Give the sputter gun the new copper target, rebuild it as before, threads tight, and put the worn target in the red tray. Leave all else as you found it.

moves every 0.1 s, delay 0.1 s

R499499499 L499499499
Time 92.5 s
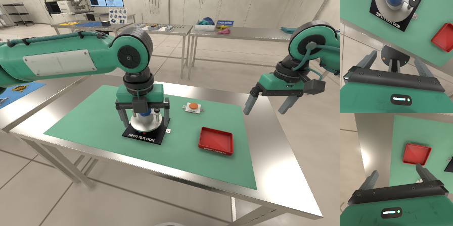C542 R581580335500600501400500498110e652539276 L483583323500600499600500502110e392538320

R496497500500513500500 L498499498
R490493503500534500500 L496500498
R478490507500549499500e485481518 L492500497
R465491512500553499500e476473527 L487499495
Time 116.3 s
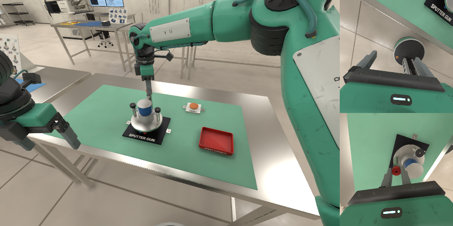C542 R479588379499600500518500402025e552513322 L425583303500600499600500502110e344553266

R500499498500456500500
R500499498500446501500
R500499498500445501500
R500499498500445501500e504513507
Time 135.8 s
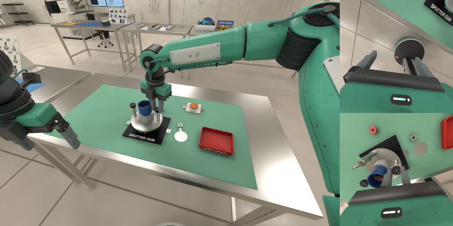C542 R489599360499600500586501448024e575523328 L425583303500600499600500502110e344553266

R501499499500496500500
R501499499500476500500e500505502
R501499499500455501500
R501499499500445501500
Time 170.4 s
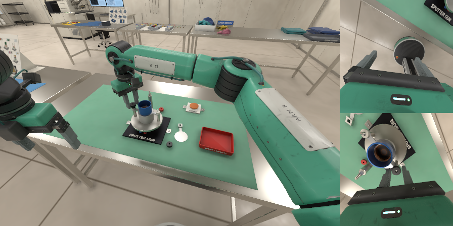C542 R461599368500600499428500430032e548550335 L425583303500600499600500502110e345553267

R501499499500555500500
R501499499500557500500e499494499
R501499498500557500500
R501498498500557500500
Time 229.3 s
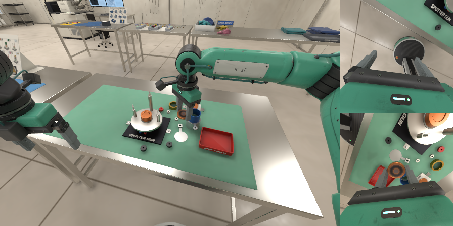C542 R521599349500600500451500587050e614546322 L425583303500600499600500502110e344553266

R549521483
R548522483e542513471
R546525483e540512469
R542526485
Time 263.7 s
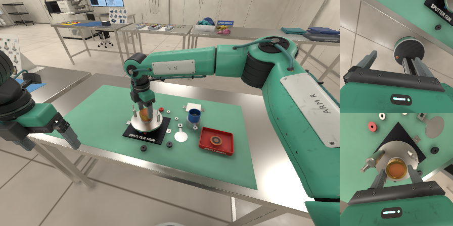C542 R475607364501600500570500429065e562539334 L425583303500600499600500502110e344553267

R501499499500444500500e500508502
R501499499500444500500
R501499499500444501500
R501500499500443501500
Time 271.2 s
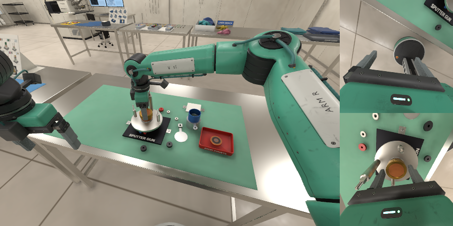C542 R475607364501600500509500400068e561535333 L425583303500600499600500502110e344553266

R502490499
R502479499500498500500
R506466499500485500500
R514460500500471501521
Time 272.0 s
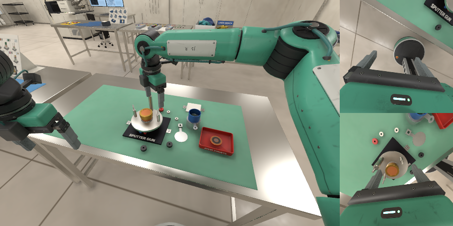C542 R489589365500600501566500425087e574530331 L425583303500600499600500502110e344553267

R551506502500450500500
R551510503500450500500e544515493
R551513502500451500500e543516491
R550516502500451500500e541519490
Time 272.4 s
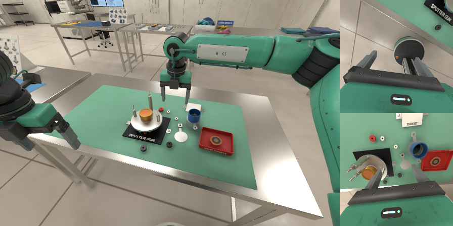C542 R510592366500600501599500489087e594535328 L425583303500600499600500502110e344553266

R547519502500450500500e537522490
R542523502500452500500e532521490
R529523501500461500500
R516520500500473500500
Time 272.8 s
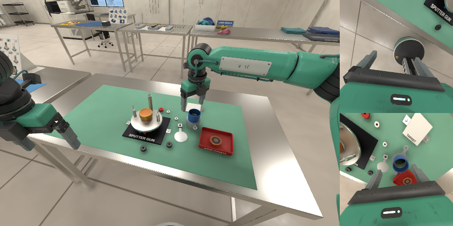C542 R530603367500600501580500560087e612546323 L425583303500600499600500502110e344553266

R506512499500486500500
R501504499500495500500
hold
hold
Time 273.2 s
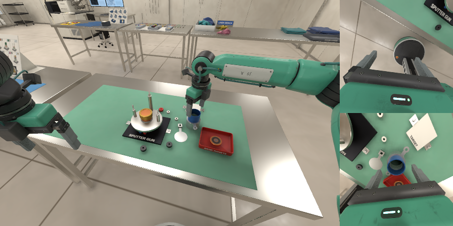C542 R531606367500600500571500570087e614548322 L425583303500600499600500502110e344553266

R501504499
R501509499
R500512499
R500513499
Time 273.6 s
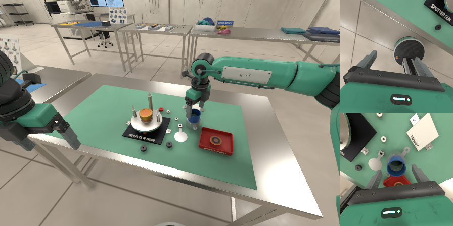C542 R531609367500600500572500570087e614549322 L425583303500600499600500502110e344553266

R501517498
R501521499
R501522499
R501520499
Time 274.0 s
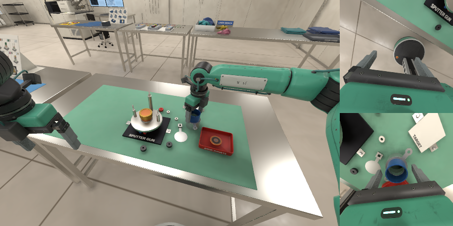C542 R531618367500600500572500570087e613554323 L425583303500600499600500502110e344553266

R500514499
R500508499
hold
R501500499
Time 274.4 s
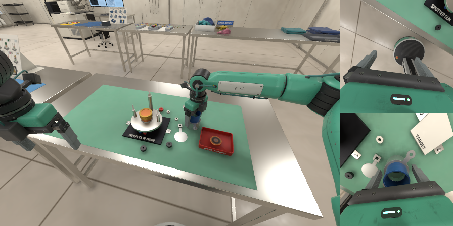C542 R531622367500600500572500570087e613556324 L425583303500600499600500502110e344553266

R501499499500500500460
R501499499500500500460
R501499499500500500460
R500499499500500500490
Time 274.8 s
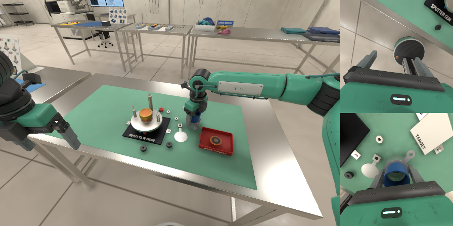C542 R531622367500600500572500570069e613556324 L425583303500600499600500502110e344553266

R500499499500500500490
R501499499500500500490
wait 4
R498488499500493500500
R493476498500485500500
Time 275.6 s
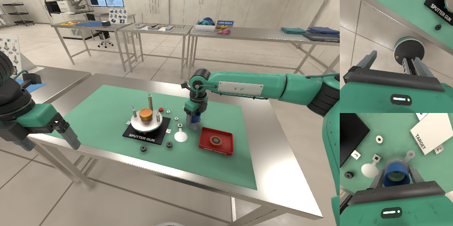C542 R531621367500600500569500572069e613555323 L425583303500600499600500502110e344553266

R482462498501479500500e486481505
R472455497500476500500e476478509
R464453497500475500500e470479511
R461457497500475500500e467482511
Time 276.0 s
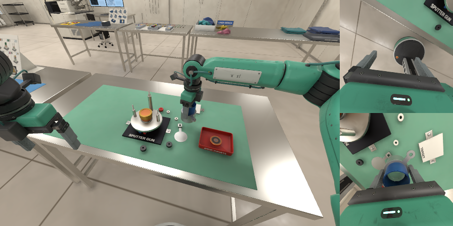C542 R522607367500600500545500589069e608549326 L425583303500600499600500502110e344553266

R458460497500475501500e462483511
R456462496500475501500
R453466496500475501500
R451470496501475500500
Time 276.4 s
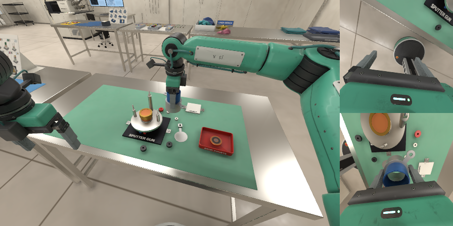C542 R504590366500600499510501600069e593541330 L425583303500600499600500502110e344553266

R449479496501475500500
R448490495500475501500
R456511496500475501500
R468530497500476501500
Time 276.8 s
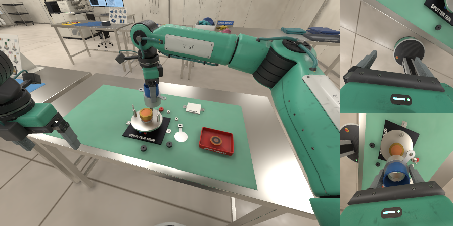C542 R480586364500600499468501595069e568540334 L425583303500600499600500502110e345553266

R484537498500482500500
R496531499500489500500
R502516499
R502505498501499501500
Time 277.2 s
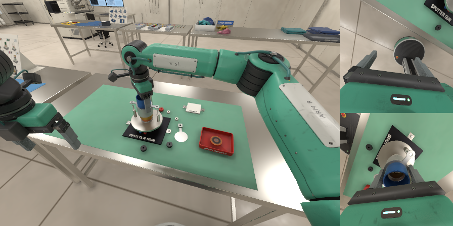C542 R475599364500600499451501587069e564547336 L425583303500600499600500502110e344553266

hold
hold
hold
hold
R502499499
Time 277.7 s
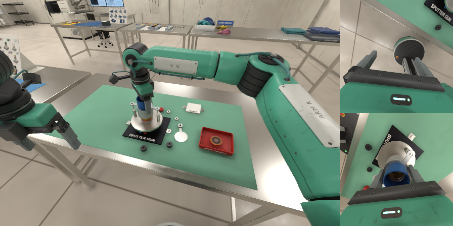C542 R475599364500600500451500587069e565547336 L425583303500600499600500502110e344553266

R502500499
R501502499
R501503499
R501504498
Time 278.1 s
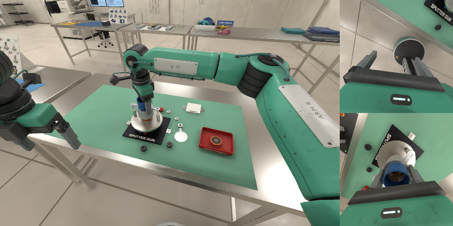C542 R475601364500600500451500587069e565548336 L425583303500600499600500502110e344553266

R501504498
R501503499
R501503499
R501503499
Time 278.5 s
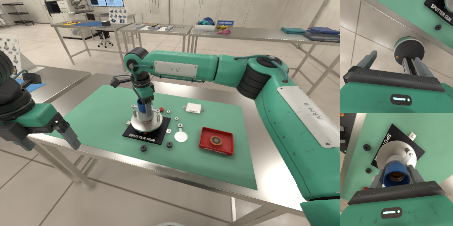C542 R475603364500600500451500587069e565549336 L425583303500600499600500502110e344553266

R501503499
R501503499
R501503499
R501503499
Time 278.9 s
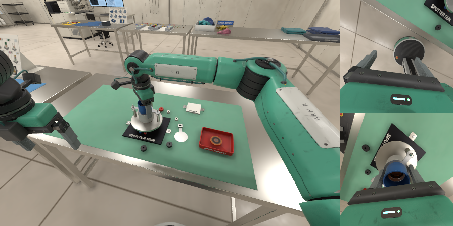C542 R475605364500600500451500587069e565550336 L425583303500600499600500502110e344553266

R502503499
R502503498
R501501499
hold
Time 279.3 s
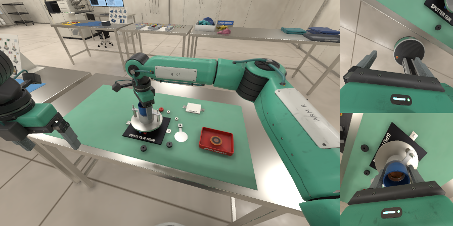C542 R475607364500600500451500587069e565551336 L425583303500600499600500502110e344553266

R501499499
hold
R501500499500500500513
hold
hold
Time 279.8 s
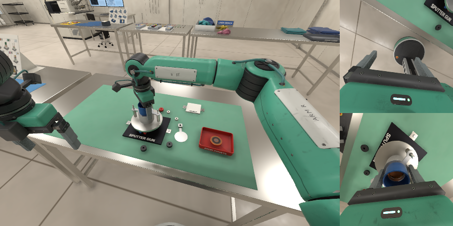C542 R475607364500600500451500587080e565552336 L425583303500600499600500502110e344553266

hold
R501497499
R501488499
R501475499
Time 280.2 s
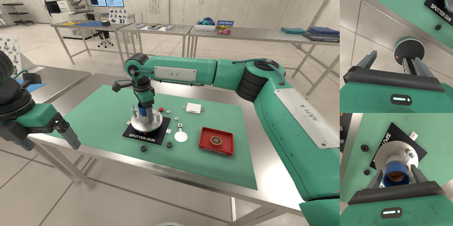C542 R475606364500600500451500587082e565551336 L425583303500600499600500502110e344553266

R502461499500503500500e499478496
R503451499500506500460
R512452503500510500460
R522464507500514500460
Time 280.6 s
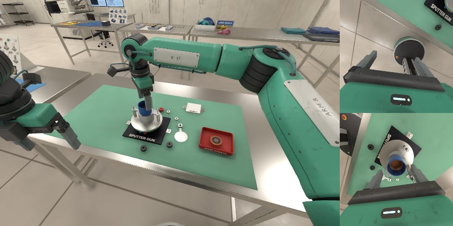C542 R476590364500600500456500590071e565543335 L425583303500600499600500502110e344553266

R534489512500517500472
R542514514500517500500
R543531514500517500500
R539538513500517500500
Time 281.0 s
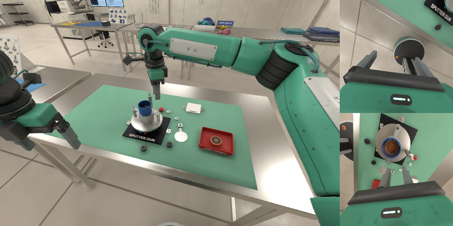C542 R491588370500600500479500598033e575540334 L425583303500600499600500502110e344553267

R535542511500516500500
R532544511500516500500
R530546510500517500500
R527545508500516500500
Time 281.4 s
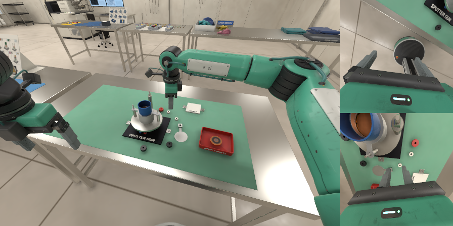C542 R505607375499600500504500600033e588549333 L425583303500600499600500502110e344553266

R518539505500512500500
R508530501500507500500
R502516500e498505501
Re497499501
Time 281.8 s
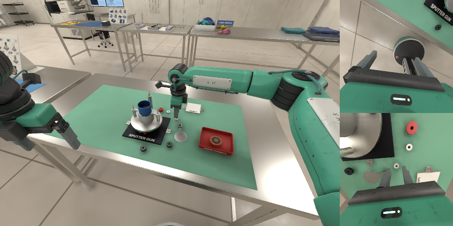C542 R511622377499600499519501598033e593558332 L425583303500600499600500502110e344553266

R500499499
hold
R501500499
R502504499
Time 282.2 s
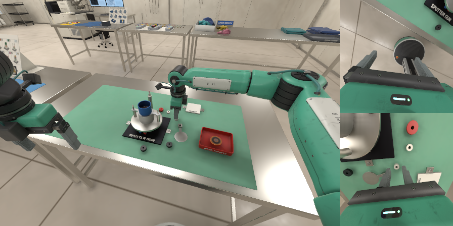C542 R511623377499600500519500598033e593558333 L425583303500600499600500502110e344553266

R502509498
R501512498
R501512499
R501510499
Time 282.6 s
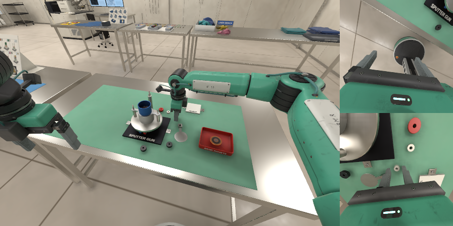C542 R511628377500600500519501598033e593560333 L425583303500600499600500502110e344553266

R501506499
R501503499
hold
R501499499
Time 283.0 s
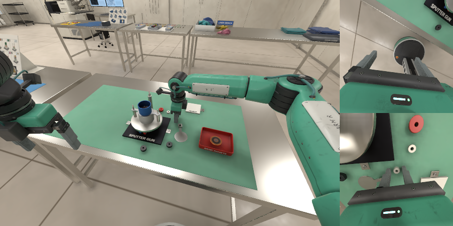C542 R511630377500600500519500598033e593561333 L425583303500600499600500502110e344553266

R501499499500500500468
hold
hold
hold
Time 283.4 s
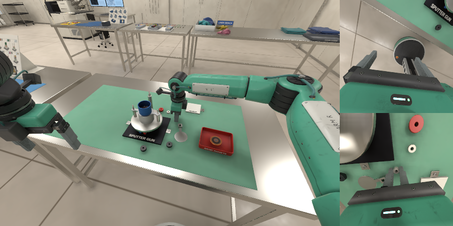C542 R511630377500600500519500598017e593561333 L425583303500600499600500502110e344553266

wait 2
R501488499
R500476499500499500500
R499462498501494500500
R496454495500487500500
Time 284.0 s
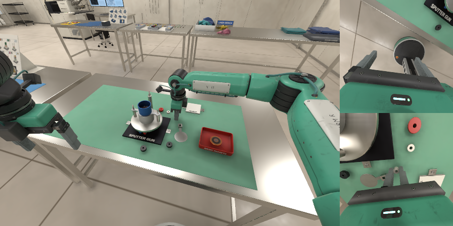C542 R511625377500600500518501598017e593559333 L425583303500600499600500502110e344553266

R489450490500482500500
R482453485500479500500
R475458479500477500500
R469465475500477500500
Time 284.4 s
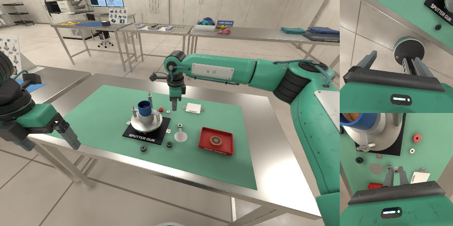C542 R506606373500600500494500600017e591550332 L425583303500600499600500502110e344553266

R466474472500477500500
R467482473500478500500
R477495481500483501500
R489504490500488501500
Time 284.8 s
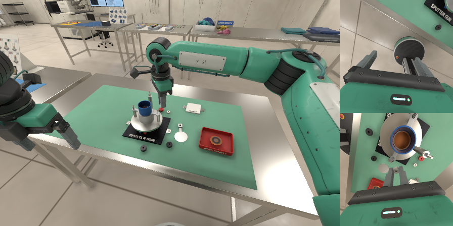C542 R491594362500600500458500591017e580544334 L425583303500600499600500502110e344553266

R498506496
R500502498499498500500
hold
R500499499500500500500
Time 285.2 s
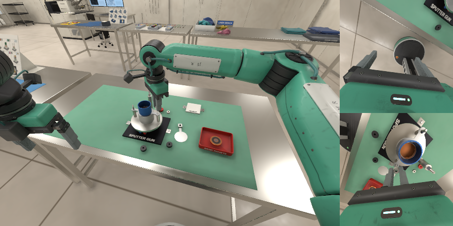C542 R489596360500600499451501587017e579546334 L425583303500600499600500502110e344553266

R501500499
hold
hold
hold
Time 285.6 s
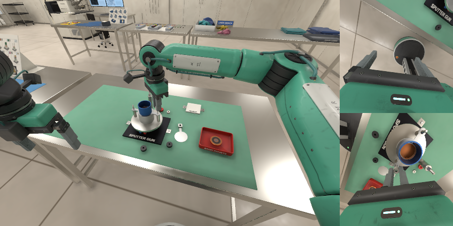C542 R489596360500600499451500587017e579546334 L425583303500600499600500502110e344553266

R502501499
R502503499
R501505499
R501505499
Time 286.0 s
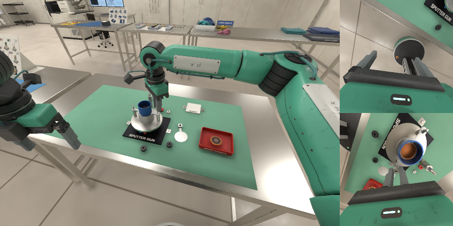C542 R489597360500600499451500587017e579546334 L425583303500600499600500502110e344553266

R501504499
R501504499
R501504499e499500500
R501505499
